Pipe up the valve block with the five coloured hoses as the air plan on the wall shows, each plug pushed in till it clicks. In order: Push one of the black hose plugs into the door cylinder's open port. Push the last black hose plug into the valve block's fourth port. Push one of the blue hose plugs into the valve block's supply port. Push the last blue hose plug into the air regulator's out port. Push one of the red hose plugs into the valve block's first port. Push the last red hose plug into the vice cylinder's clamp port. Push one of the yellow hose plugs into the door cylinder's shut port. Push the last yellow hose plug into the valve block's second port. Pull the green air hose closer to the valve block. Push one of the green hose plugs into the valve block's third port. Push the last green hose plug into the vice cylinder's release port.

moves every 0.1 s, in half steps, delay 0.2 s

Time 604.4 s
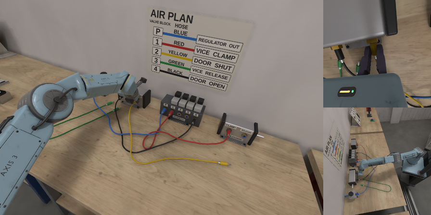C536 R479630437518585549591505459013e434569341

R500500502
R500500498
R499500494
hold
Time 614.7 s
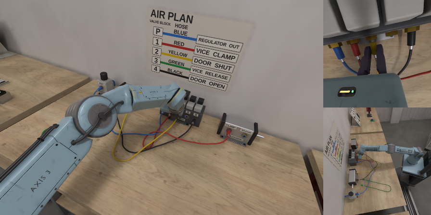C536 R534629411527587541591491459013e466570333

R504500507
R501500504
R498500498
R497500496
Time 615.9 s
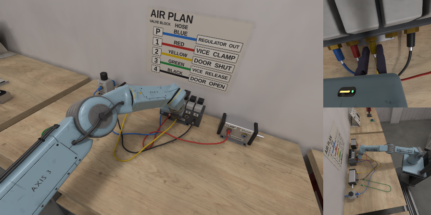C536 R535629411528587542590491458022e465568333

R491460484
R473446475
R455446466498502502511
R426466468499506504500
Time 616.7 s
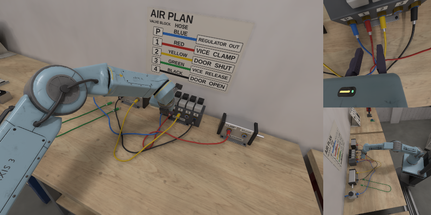C536 R516618402527587540589493455033e444545329

R396502480499508504500
R400502479497510505500
R398502478497510505500
R400502477496510503500
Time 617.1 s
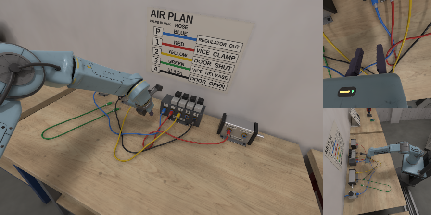C536 R494618397528589537586495449033e426537325

R400502479498510502500
R396504480499508504500
R400502479497508505500
R398502478497510505500
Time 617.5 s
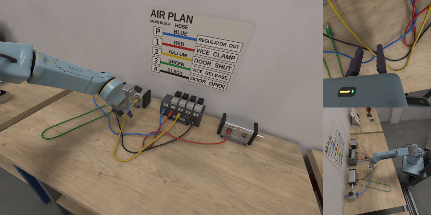C536 R471619392528590534582496443033e408533321

R398504480496510503500
R398502478498508502500
R398502478499508504500
R398502478499508504500
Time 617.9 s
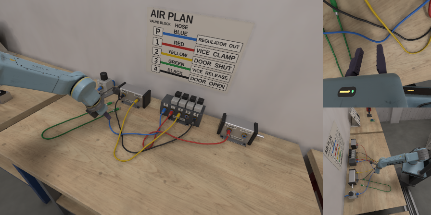C536 R449619387527591530578497437033e391532314

R398504480497510505500
R398506480496510503500
R400512479498508502500
R406522480498506502500
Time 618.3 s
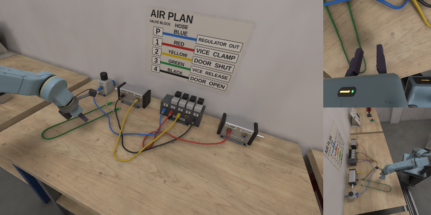C536 R426620382526593527573499432033e375534306

R419530483499506504500e457516478
R438530488498506502500e469516486
R462524491
R478514494
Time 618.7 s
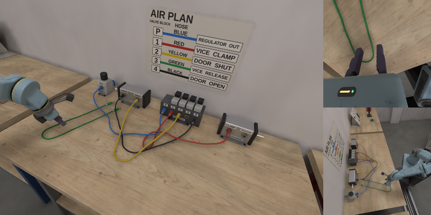C536 R407625378526593525570500429033e365538301

R491504498500500502500
hold
hold
hold
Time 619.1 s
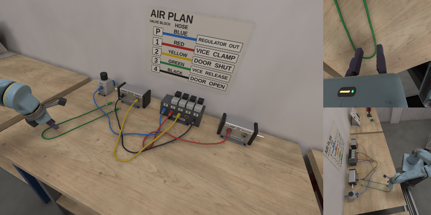C536 R403627377525594524569500428033e364539300

hold
hold
R508520511500496500485
R516540521500490500500
R522550526500490498500
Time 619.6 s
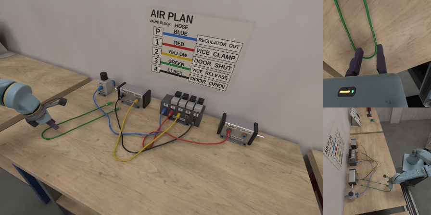C536 R404628378525594525570500429032e364539301

R516546521502492498500
R511540516
R509532513500498502500
R504518507
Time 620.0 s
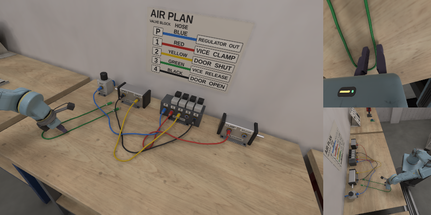C536 R408639383525593526574499433018e367545309

R499506504
hold
hold
R500500500
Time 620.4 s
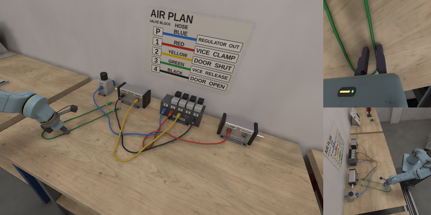C536 R408641384524594526574500433018e368546311

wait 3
R500500502500500500482
hold
hold
R500500498
hold
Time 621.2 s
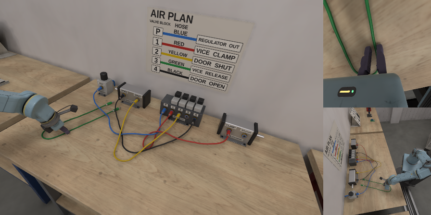C536 R408641384524593526574500433005e368546311

R498500498
R498500498
hold
hold
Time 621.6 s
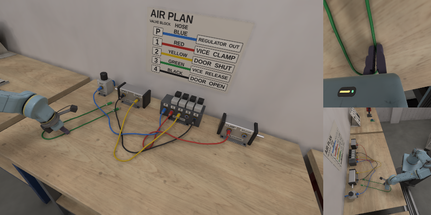C536 R407641384524593526574500433004e368546310

hold
R498490480500494500500
R496482460500486498500
R494484438500478500500
R495496424498474500500
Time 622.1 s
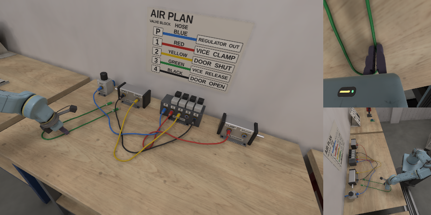C536 R407640381523593527576500435004e368541307

R503500422498472500500
R508502429498470500500
R522502438496470501500
R534500446496470501500
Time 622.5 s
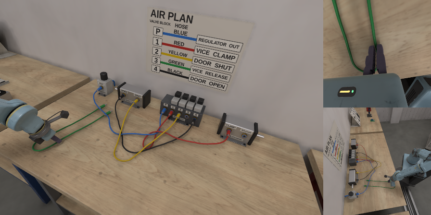C536 R407638365518593531588499452004e379527301

R539500462498472500500
R539500472498476500500
R538500476498478500500
R538498476498480500500
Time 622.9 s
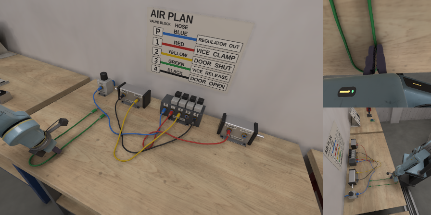C536 R414638355511594533596499472004e403518302

R540498476498480502500
R540500474498476502500
R546500473498474500500
R547498470498474500500
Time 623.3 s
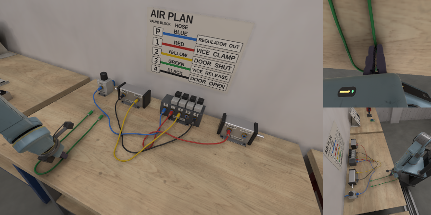C536 R422638350505594533599499488004e423514302

R551500467498472500500
R556500464498470500500
R556500464498470500500
R558500464498470500500
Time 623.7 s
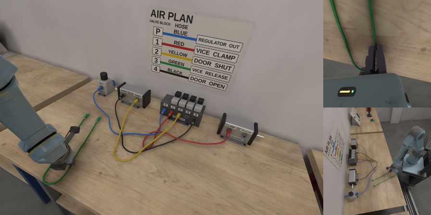C536 R433638343498595532600499509004e442513297

R556500464498470500500
R552502465498472500500
R541510469498480500500
R530516476498490500518
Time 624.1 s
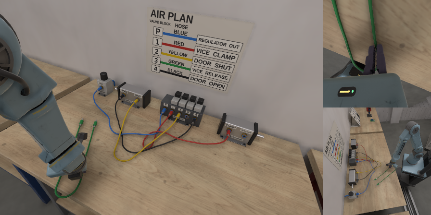C536 R445638335491595530595499532004e459514289

R517512484
R507502493
R502484500
R499464504500500500511
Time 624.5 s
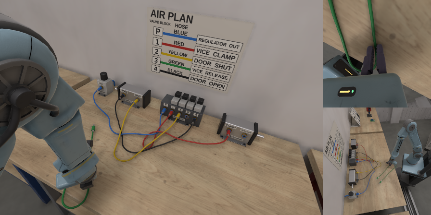C536 R451640331488595528592500539018e465515287

R494450511e442464475
R492444520e423462481
R489442525e423466481
R489456518
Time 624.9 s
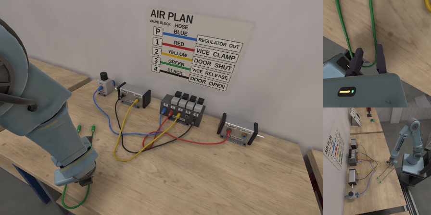C536 R451633331489595528592500539034e454509282

R500482508
hold
hold
hold
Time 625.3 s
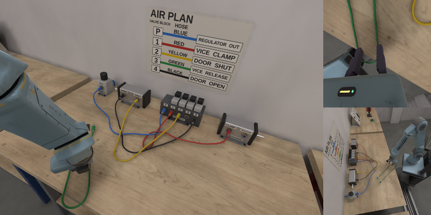C536 R449625335488595529592500539034e447506280

hold
R496498521502502502500
R491496549507506503500
R484494573511508502500
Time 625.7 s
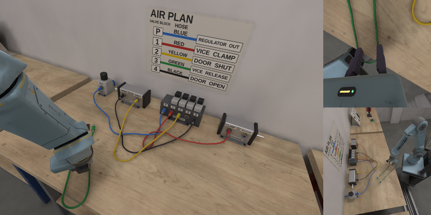C536 R449625337488595529592500538034e448506281

R481490589513510504500
R481488600513512506500
R480490602513512506500
R480494602515512503500
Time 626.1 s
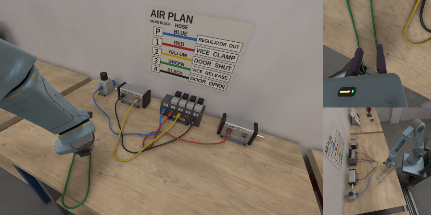C536 R445623355488592538595500531034e447510289

R480500604515512503500
R482514595513510504500
R484526583513508504500
R488526564509508502500
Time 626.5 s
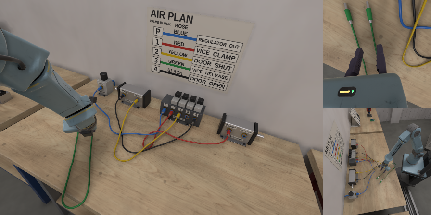C536 R441623377489587548597500523034e445516301

R494522542506506501500
R496512519504502501500
hold
hold
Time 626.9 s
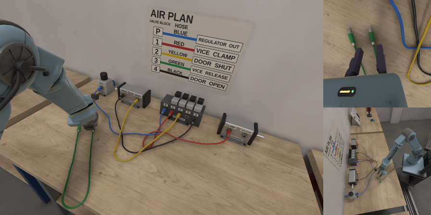C536 R439628387490585552598500519034e447522308

hold
hold
R491518508500498500493
R485538515500496500500
R487544517500496500500
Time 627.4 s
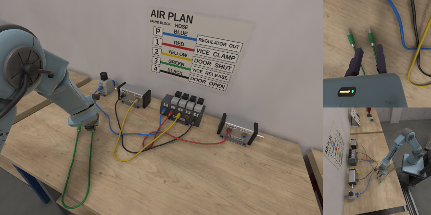C536 R439628387490584553598500519033e448524309

R491536516
R493532516
R495528515
R496516509
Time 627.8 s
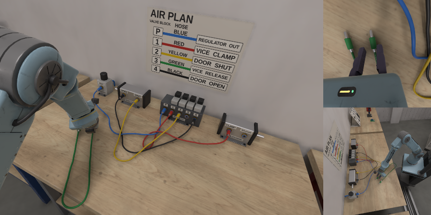C536 R436637391488584552598500521027e451531315

hold
R498500498
R498500498500500500473
hold
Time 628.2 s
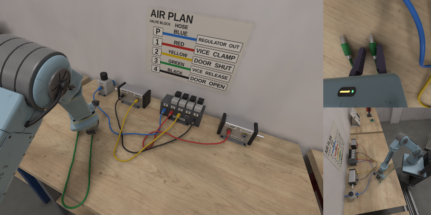C536 R435640392488584552598500521027e452533317

hold
hold
hold
hold
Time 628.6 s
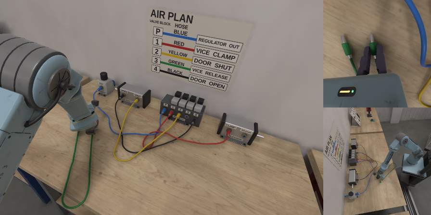C536 R435640392488584552598500521013e451532317

R502496500
R508478500
R516456501500504498500
R529434502500508498500
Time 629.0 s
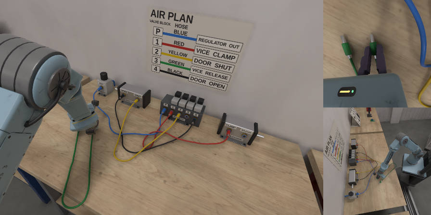C536 R435639392488584552598500521013e451531316

R542424504500510498500
R566432503500514498500
R584450504500518498500
R596474503500518498500e513496493
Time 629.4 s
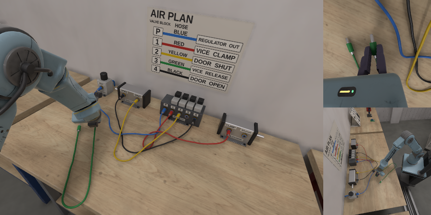C536 R443625393492584553599499516013e441522309

R603490504499518496500e527508501
R607498503499518496500e530514506
R605498504499518496500
R605496504501518496500
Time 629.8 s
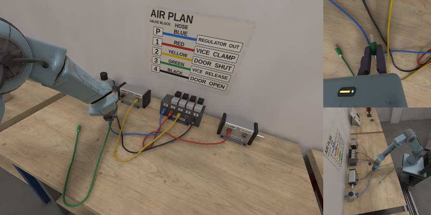C536 R465620394501585553600497502013e445523309

R603498504502518498500
R605498504500520498500
R605498504500520498500
R605496504499518496500
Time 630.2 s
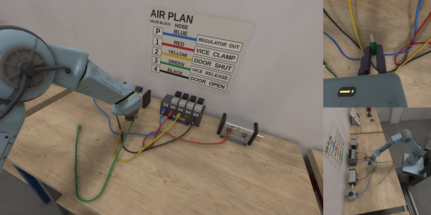C536 R487619395510585552599495488013e451527312

R604496502499518496500
R603498504499518496500
R603498504501518496500
R603502504502518498500
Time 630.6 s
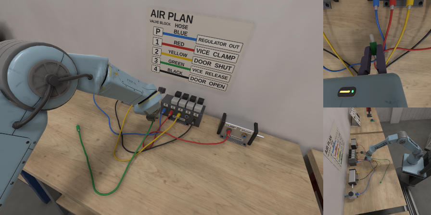C536 R511619395519585549596493474013e457535317

R599510507500516498500
R584530512500512498500
R562544516502508498500
R540546517
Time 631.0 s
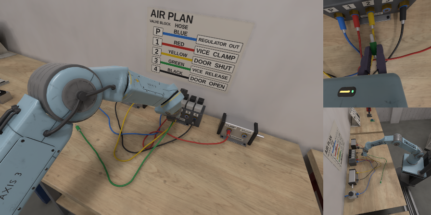C536 R533620397527584546592492462013e466547321

R521536512
R507518507
hold
hold
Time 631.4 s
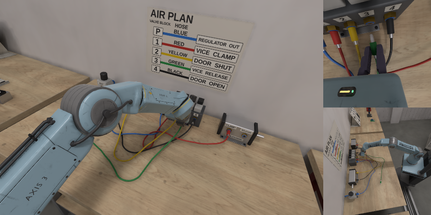C536 R540629400529584546591491459013e471556324

hold
hold
hold
hold
R498500500
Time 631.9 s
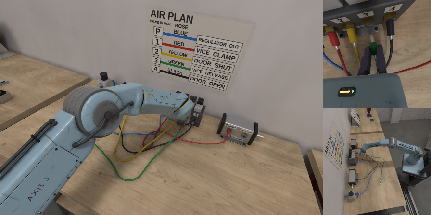C536 R540629400529584546591491459012e471556324

hold
hold
hold
R506502511498502500500
